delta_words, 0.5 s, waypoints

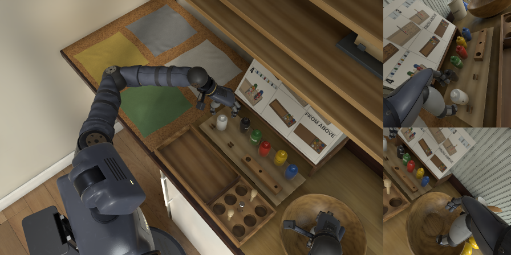R 370 1129 292, 0 100 0, 56 0 83, 69, tips 15 5 124, 24 89 125, 6 89 126, -10 40 66, -21 39 59. L 123 1224 774, 0 100 0, -100 0 8, 57, tips 15 -11 124, 23 -83 125, 6 -83 125, -10 -40 66, -21 -39 59. Base. Camera 1332, 0 87 50, 100 0 0

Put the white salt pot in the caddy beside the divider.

R right 0 tipaway 0 close 1t500500500i500499500m500500500r500500499l500500500 L left 3 down 31 near 4 tipaway 0 close 7t500496500i500502500m500502500r500500499l500500499
